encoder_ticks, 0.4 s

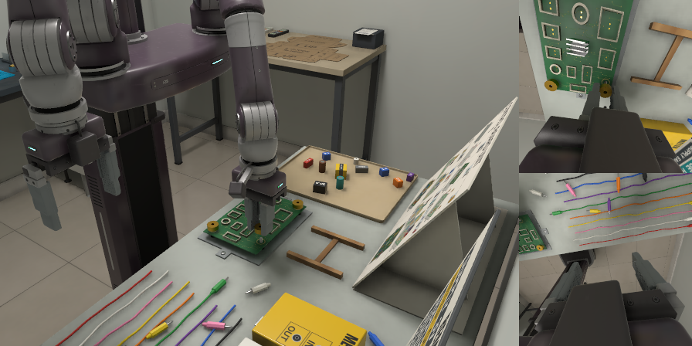R joints 45 15 29 107 0 29 -45, 299 -428 243, 0 1 -100, 0 -100 -1, 94. L joints -43 62 21 66 0 30 133, 404 -132 63, 0 0 -100, 100 -1 0, 22. Torso joints 824. Base. Camera 833 -739 606, -50 71 -50, 82 57 -2
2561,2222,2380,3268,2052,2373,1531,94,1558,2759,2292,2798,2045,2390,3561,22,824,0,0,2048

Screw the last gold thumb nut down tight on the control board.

2561,2221,2380,3268,2052,2373,1531,94,1559,2791,2290,2775,2045,2381,3561,0,825,0,0,2048
